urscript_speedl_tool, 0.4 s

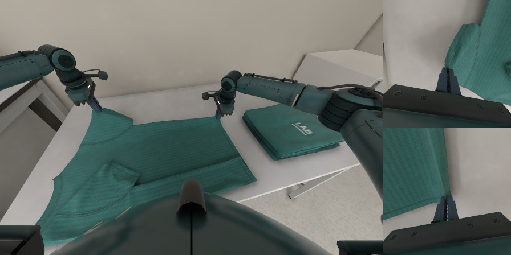R 132 418 488, -6 97 23, -24 -24 94, 4. L -394 333 435, -4 99 16, 25 17 -95, 4. Base. Head 0 46. Camera 464, 0 72 70, 100 0 0

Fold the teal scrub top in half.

speedl(in_tool([-0.001, -0.024, -0.029, -0.24, 0.00, 0.00]), a=5) # right
rq_move(250) # right
speedl(in_tool([0.000, 0.092, -0.093, 0.18, 0.00, 0.00]), a=5) # left
rq_move(247) # left
set_base([0.000, 0.000, 0.000])
set_head([0.00, 0.00])
